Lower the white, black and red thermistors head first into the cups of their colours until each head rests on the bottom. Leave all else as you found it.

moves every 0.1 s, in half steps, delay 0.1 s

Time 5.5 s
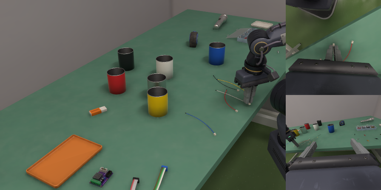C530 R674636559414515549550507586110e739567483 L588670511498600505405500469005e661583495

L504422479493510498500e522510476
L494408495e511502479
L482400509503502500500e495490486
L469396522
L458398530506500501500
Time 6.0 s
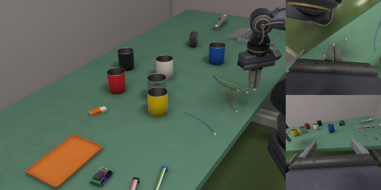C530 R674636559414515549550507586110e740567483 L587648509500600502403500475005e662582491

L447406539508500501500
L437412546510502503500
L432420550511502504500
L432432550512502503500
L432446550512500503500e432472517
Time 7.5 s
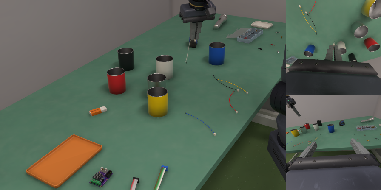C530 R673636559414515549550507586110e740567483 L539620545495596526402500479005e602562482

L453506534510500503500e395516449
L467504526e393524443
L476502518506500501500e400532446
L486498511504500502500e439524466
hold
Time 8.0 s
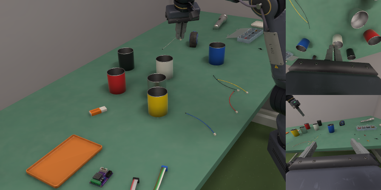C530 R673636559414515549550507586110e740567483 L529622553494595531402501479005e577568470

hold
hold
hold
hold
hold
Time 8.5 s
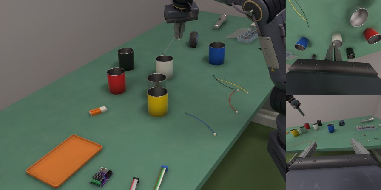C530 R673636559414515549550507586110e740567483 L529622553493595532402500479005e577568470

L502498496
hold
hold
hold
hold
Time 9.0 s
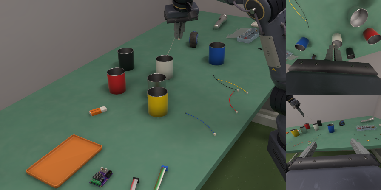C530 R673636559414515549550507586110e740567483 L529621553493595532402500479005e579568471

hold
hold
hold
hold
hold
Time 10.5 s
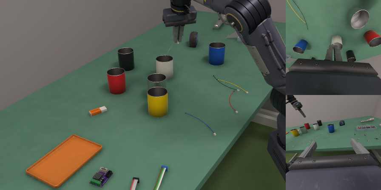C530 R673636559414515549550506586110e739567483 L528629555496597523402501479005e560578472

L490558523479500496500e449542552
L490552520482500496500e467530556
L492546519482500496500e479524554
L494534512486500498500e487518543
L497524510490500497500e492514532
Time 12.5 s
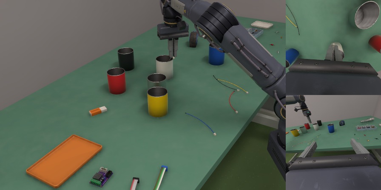C530 R673636559414515549550507586110e739567483 L525645562500600501402500479014e551587488

L503498498
hold
hold
hold
hold
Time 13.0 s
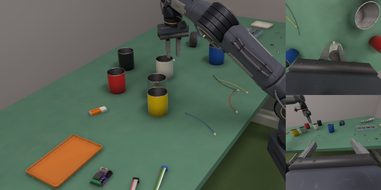C530 R673636559414515549550507586110e740567483 L525645562500600501402500479026e551587488

hold
hold
hold
hold
hold
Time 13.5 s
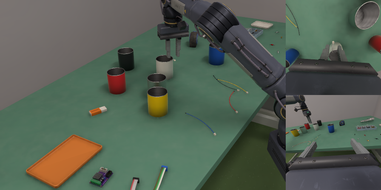C530 R673636559414515549550507586110e740567483 L525645562500600501402500479026e551587488

hold
hold
hold
hold
hold
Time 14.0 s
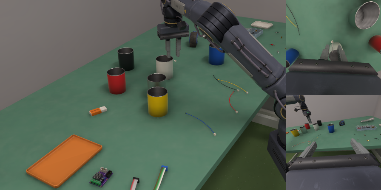C530 R673636559414515549550507586110e740567483 L525645562500600501402500479026e551587488

hold
hold
hold
hold
hold
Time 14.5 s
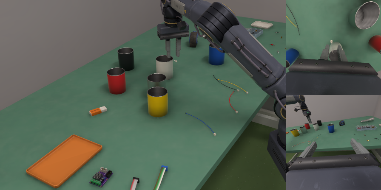C530 R673636559414515549550507586110e740567483 L525645562500600501402500479026e551587488

hold
hold
hold
hold
hold
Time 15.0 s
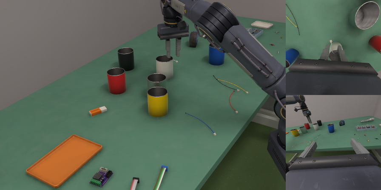C530 R673636559414515549550507586110e740567483 L525645562500600501402500479026e551587488

hold
hold
hold
hold
hold
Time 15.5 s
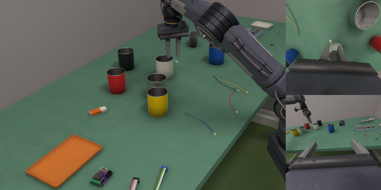C530 R673636559414515549550507586110e740567483 L525645562500600501402500479026e551587488

hold
hold
hold
hold
hold
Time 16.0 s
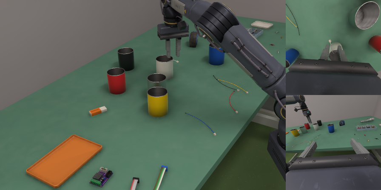C530 R673636559414515549550507586110e740567483 L525645562500600501402500479026e551587488

hold
hold
hold
hold
hold
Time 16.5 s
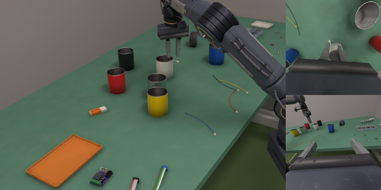C530 R673636559414515549550507586110e740567483 L525645562500600501402500479026e551587488

hold
hold
hold
hold
hold
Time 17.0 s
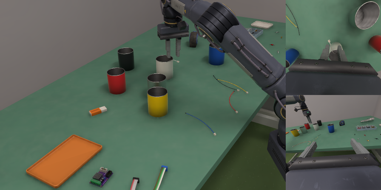C530 R673636559414515549550507586110e740567483 L525645562500600501402500479026e551587488

hold
hold
hold
hold
L517478492503508500500
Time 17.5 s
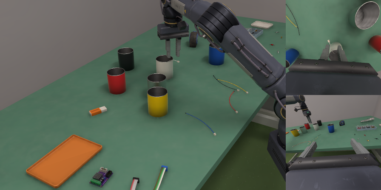C530 R673636559414515549550507586110e740567483 L525645562500600501402500479026e551587488

L533460484504520502500
L552456475509544505500
L565468473512570509492
L572480469511584511500e572444439
L576488467512588516500e600438446
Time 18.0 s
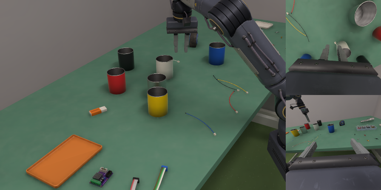C530 R673636559414515549550507586110e739567483 L536638557497600509401496517026e564575476

L574498468509586518500
L577504469507588522500e679432493
L575506470505584526500e668454495
L571506468506584528500e634478475
L571514468502584532500
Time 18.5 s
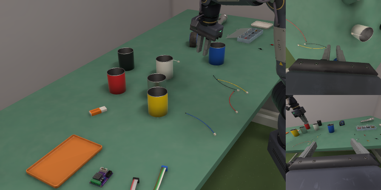C530 R673636559414515549550507586110e740567483 L555638550489597521443476579018e603562470

L570518469497582532500
L570522469495582536500
L568526470494582538500
L565530473491578540500
L564538476487578543500
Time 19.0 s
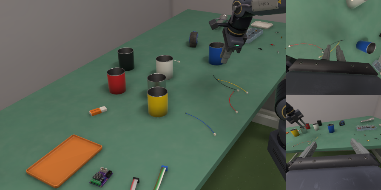C530 R673636559414515549550507586110e740567483 L573644542478592532519472594018e617564454

L557544479483574543500
L549552482482568542500
L535558490488550530500
L520556497492528516500
L507536500
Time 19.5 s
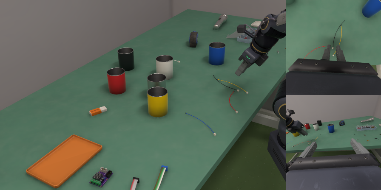C530 R674636559414515549550507586110e740567483 L585657538467587537572498569018e620565452

L503514500
hold
L499498498500500500500
L499502498
L497518502
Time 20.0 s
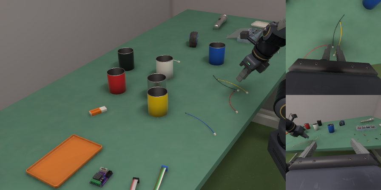C530 R674636559414515549550507586110e739567483 L586660538466587537574500568018e620565454

L494536505
L492544506
L494544505
L495534504
L496522501
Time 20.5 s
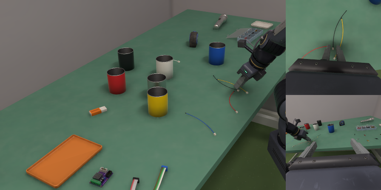C530 R674636559414515549550507586110e740567483 L584670539466587536573500568018e622563467

L497512500
hold
hold
L500498500500500500482
hold
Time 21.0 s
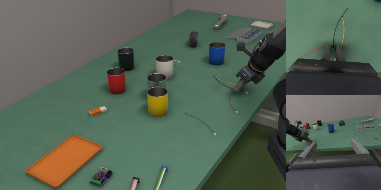C530 R674636559414515549550507586110e739567483 L584672539466587536573500568018e622563469

hold
hold
hold
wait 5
L497500500
hold
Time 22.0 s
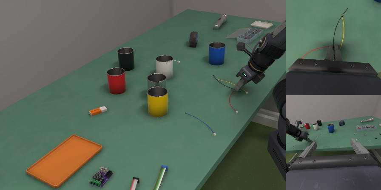C530 R674636559414515549550507586110e739567483 L584672539466587536573500568005e622563469

hold
hold
L499484498
L499466498
L499440498
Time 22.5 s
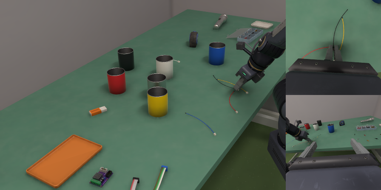C530 R674636559414515549550507586110e739567483 L584669540466587536573500568005e620563465

L497422500
L488404504
L472400509501498502500
L452396517
L436396524
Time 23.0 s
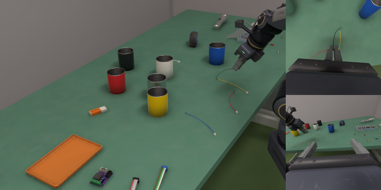C530 R674636559414515549550507586110e740567483 L579645542466587537573500568005e616565450

L416402532501498502500
L402410537e461490535
L397422539501496504500
L395430541
L395446541
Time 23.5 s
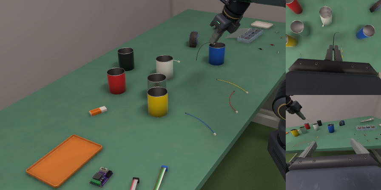C530 R674636559414515549550507586110e739567483 L555623552465586537572500569005e604563458

L398460541501498502500
L395478541502498503500
L398492541502498503500
L398500541504498502500
L399502540
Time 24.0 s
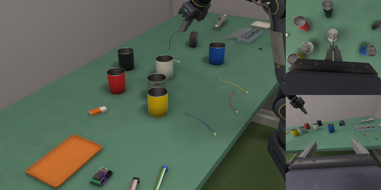C530 R673636559414515549550507586110e740567483 L528618563464585537571500570005e584566471

L399502540502498503500
L398504541
L398506541502498503500
L399506540
L414506536502498503500
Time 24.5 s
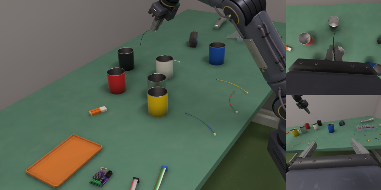C530 R673636559414515549550507586110e739567483 L502620574462585538570500571005e564576484

L428506528e449546545
L449502519e463536534
L461500512501498502500e474530528
L483498508e489514516
hold
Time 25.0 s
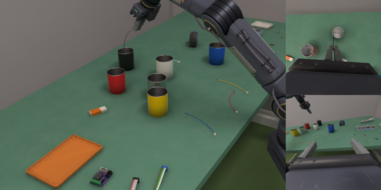C530 R673636559414515549550507586110e740567483 L489621579461584537569500572005e555585493

hold
hold
L502496499
hold
hold
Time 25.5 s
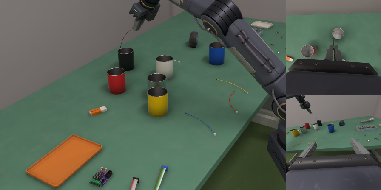C530 R673636559414515549550507586110e739567483 L489621580461584538569500572005e555585493

hold
hold
hold
hold
hold
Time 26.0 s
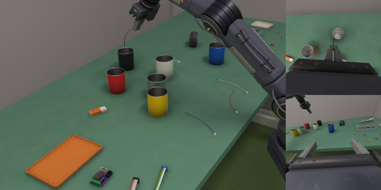C530 R673636559414515549550507586110e740567483 L489621580461584538569500572005e555585493

hold
hold
hold
hold
hold
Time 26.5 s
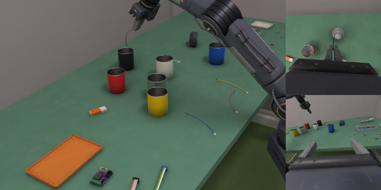C530 R673636559414515549550507586110e739567483 L489621580461584538569500572005e555585493

hold
hold
hold
hold
hold
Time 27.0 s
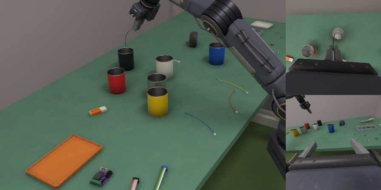C530 R673636559414515549550507586110e739567483 L489621580461584538569500572005e555585493

hold
hold
hold
L498514501499500498500
L495532506496500495500
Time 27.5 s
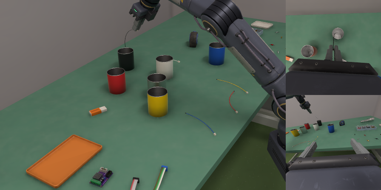C530 R673636559414515549550507586110e739567483 L489622580461584537569500572005e555585494

L491548515492500493500
L491552517491500492500
L488556517491500492500
L488558517493500490500
L489556516494500492500
